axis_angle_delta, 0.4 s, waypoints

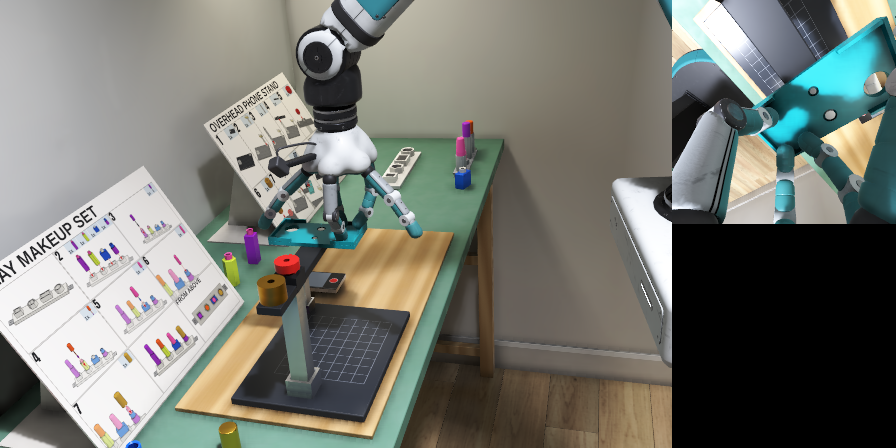R 528 -102 225, 0 1 -100, -17 -99 -1, 28, tips 0 -22 147, 112 -36 129, 13 18 146, -11 18 146, -111 -36 129. Base. Camera 343 847 670, 19 -89 -42, -98 -16 -10

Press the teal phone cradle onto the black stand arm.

position: 1.0 -0.2 0.7; rotation: -0.61 0.56 0.56 0.9; gripper: 3.2; thumb: 0.0 0.0 0.0; index: 0.0 0.0 0.0; middle: 0.0 0.0 0.1; ring: -0.7 0.1 0.3; little: -0.1 0.0 0.0
base: 0.0 0.0 0.0
